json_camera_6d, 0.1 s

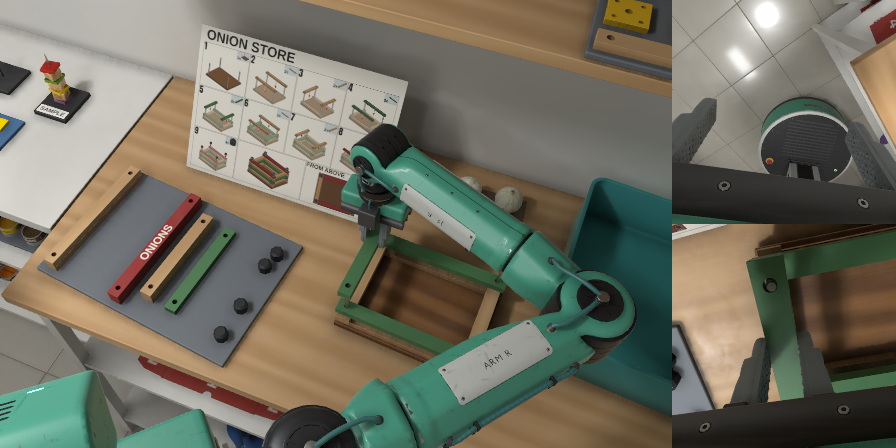R 68 23 1138, 0 63 78, 91 33 -26, 23. L -720 60 980, -2 58 81, 91 -32 25, 110. Base. Camera 1060, 2 -58 -81
{"right": {"position": [0.068, 0.023, 1.138], "rotation": [0.419, -0.709, 0.568, 0.908, 0.327, -0.261], "gripper": 0.023}, "left": {"position": [-0.720, 0.060, 0.980], "rotation": [-0.404, -0.749, 0.526, 0.915, -0.315, 0.253], "gripper": 0.110}, "base": [0.000, 0.000, 0.000]}

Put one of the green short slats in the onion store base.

{"right": {"position": [0.068, 0.028, 1.144], "rotation": [0.419, -0.725, 0.546, 0.908, 0.347, -0.235], "gripper": 0.000}, "left": {"position": [-0.720, 0.060, 0.980], "rotation": [-0.404, -0.749, 0.525, 0.915, -0.316, 0.252], "gripper": 0.110}, "base": [0.000, 0.000, 0.001]}
